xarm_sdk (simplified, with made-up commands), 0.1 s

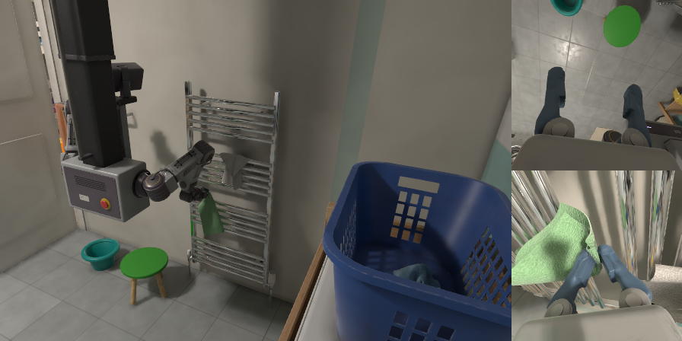R 457 -199 734, 94 -4 -33, 33 -1 95, 3. L 353 369 1023, 0 0 -100, 0 -100 0, 72. Base. Camera -884 -989 1517, 86 33 -39, 37 -93 4
right.set_servo_cartesian([457.4, -199.1, 733.5, 109.1, 0.1, 87.9])
right.set_gripper_position(41)
left.set_servo_cartesian([352.8, 369.0, 1023.1, -180.0, 0.0, 0.0])
left.set_gripper_position(850)
base.move(0.0, 0.0, 0.0)

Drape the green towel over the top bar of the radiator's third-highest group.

right.set_servo_cartesian([463.7, -200.1, 731.2, 107.3, 0.1, 87.9])
right.set_gripper_position(71)
base.move(0.0, -0.1, 0.0)
